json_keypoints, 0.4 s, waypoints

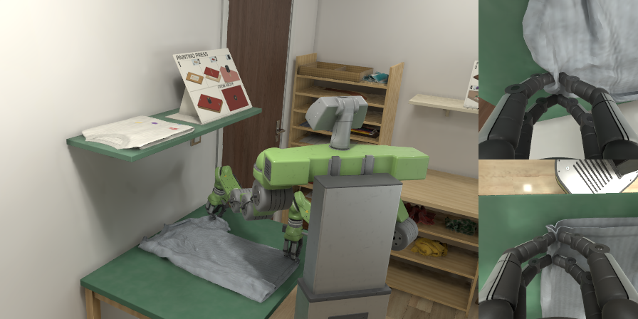R 348 -3 829, 0 0 -100, -73 68 0, 0, tips 18 -10 147, 18 7 147, -18 -2 144, -18 -16 145. L 759 259 839, 29 10 -95, -32 95 0, 0, tips 18 5 147, 18 -10 148, -18 -6 146, -18 3 147. Base. Camera -1273 665 1854, 92 -23 -33, -23 -97 5
{"right": {"points": [347.7, -3.2, 948.8, 355.0, -9.9, 828.8, 340.3, 3.8, 828.8], "thumb": [17.9, -9.6, 146.5], "index": [18.4, 6.6, 146.6], "middle": [-18.4, -1.7, 143.6], "ring": [-18.4, -16.0, 144.6]}, "left": {"points": [723.4, 246.7, 953.4, 755.5, 268.2, 839.4, 761.9, 249.3, 839.3], "thumb": [18.2, 5.5, 147.1], "index": [18.4, -10.0, 147.7], "middle": [-18.4, -5.6, 146.4], "ring": [-18.4, 3.4, 146.9]}, "base": [0.0, 0.0, 0.000]}

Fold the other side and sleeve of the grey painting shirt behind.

{"right": {"points": [348.0, -5.6, 961.8, 355.2, -12.4, 841.8, 340.5, 1.3, 841.8], "thumb": [18.0, 22.8, 125.8], "index": [18.4, -35.9, 113.3], "middle": [-18.4, -36.2, 114.4], "ring": [-18.4, 22.6, 120.4]}, "left": {"points": [735.9, 239.0, 963.9, 768.2, 262.3, 850.3, 775.3, 243.4, 850.2], "thumb": [18.1, -27.3, 124.6], "index": [18.4, 36.1, 112.9], "middle": [-18.4, 36.5, 113.4], "ring": [-18.4, -39.5, 111.9]}, "base": [0.0, 0.1, 0.000]}
